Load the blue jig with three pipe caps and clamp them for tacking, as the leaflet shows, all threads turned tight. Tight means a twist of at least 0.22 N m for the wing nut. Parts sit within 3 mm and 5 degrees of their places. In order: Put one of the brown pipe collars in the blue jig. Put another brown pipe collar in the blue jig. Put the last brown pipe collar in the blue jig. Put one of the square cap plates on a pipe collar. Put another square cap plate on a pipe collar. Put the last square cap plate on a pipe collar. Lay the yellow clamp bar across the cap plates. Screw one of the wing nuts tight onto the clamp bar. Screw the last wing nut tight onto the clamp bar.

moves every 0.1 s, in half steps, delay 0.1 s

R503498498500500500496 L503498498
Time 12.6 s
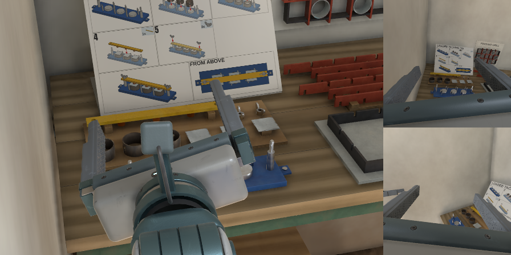C533 R578572466401507511512527596128e683638483 L491596401487507599595472514128e519663295

R491510501500500497500 L516510498502504496500
R471530508502498493493 L538528497506510491500
R445556516503498488500 L563556501511518485500
R422580522504498482493 L584582506514522478500
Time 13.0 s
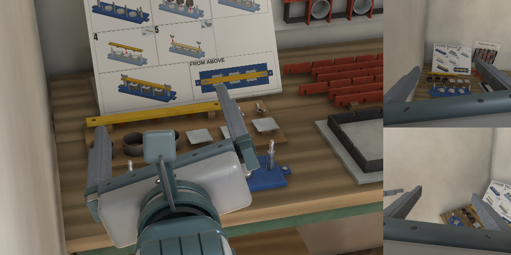C533 R575574466401509510512526596117e682639482 L494598401490506599595469511128e521665295

R407594525506498478500 L597600511514524472500
R400602529508496477493 L605608515514524472500
R398606530508496477500 L609606520514522472500
R397608528508496477494 L612604525511520475500
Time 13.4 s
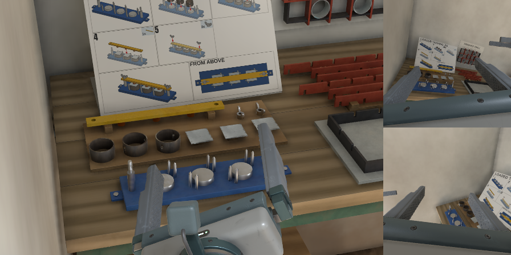C533 R561589471402520509513522597103e677642480 L508613403503499600590456497128e540677295

R397608528507496475500 L616598527508518474500
R395608529507498475493 L622594528508518474500
R396606531507498475500 L626586530508518477500
R396606531507498475493 L630580532508516477500
